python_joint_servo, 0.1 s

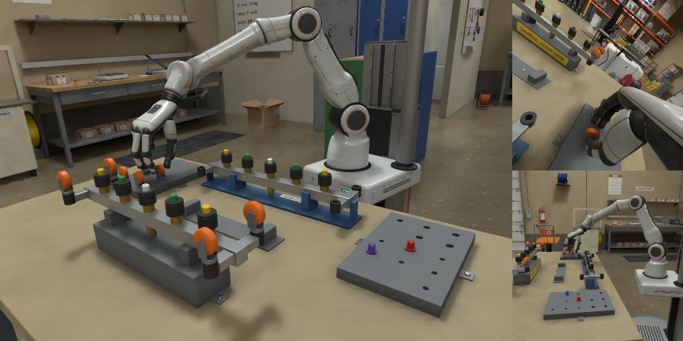R joints 27 22 92 29 46 -78, 703 -196 69, 6 2 -100, 97 23 7, 37, tips 21 37 176, 34 94 178, 9 95 178, -14 57 94, -30 55 84. Torso joints 403. Base. Camera 1085 815 402, -56 -76 -33, -79 61 -5
arm.servo_j([0.465, 0.390, 1.610, 0.509, 0.803, -1.363])
arm.gripper.move(0.037)
arm.move_thumb(0.021, 0.037, 0.176)
arm.move_index(0.034, 0.094, 0.178)
arm.move_middle(0.009, 0.095, 0.178)
arm.move_ring(-0.014, 0.057, 0.094)
arm.move_little(-0.030, 0.055, 0.084)
torso.move(0.403)
base.move(0.000, 0.000, 0.000)

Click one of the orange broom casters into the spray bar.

arm.gripper.move(0.029)
arm.move_thumb(0.021, 0.040, 0.177)
arm.move_index(0.034, 0.088, 0.178)
arm.move_middle(0.009, 0.091, 0.178)
